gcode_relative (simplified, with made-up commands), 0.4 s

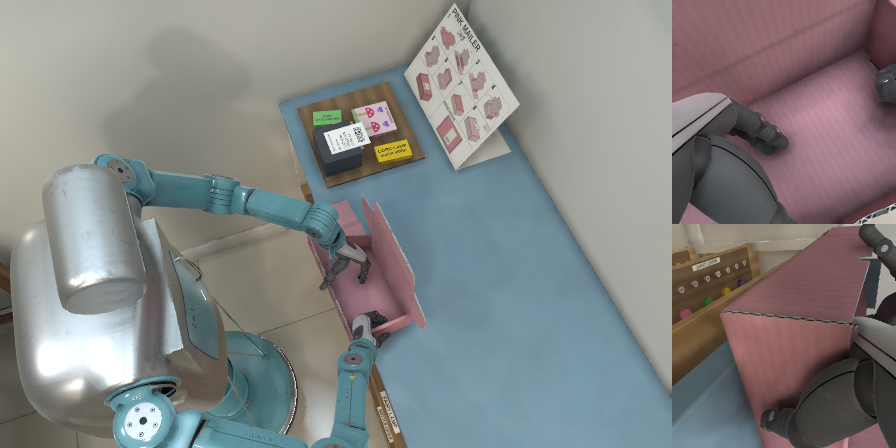R 509 -127 25, 68 -3 -74, -4 100 -7, 3, tips 15 38 123, 21 56 124, 4 56 124. L 461 21 43, -37 -38 -85, -91 -5 42, 96, tips 15 17 121, 21 -96 126, 5 -101 125. Base. Camera 329 -442 1354, 11 43 -90, 94 -33 -4

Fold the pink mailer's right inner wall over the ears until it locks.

T1 G91 G1 X0.0 Y-1.2 Z7.1 A4.3 B1.6 C0.0 S0.0
T2 G91 G1 X0.0 Y0.0 Z0.0 A0.0 B0.0 C0.0 S86.0
M100 (base) 0.0 -0.2 0.0
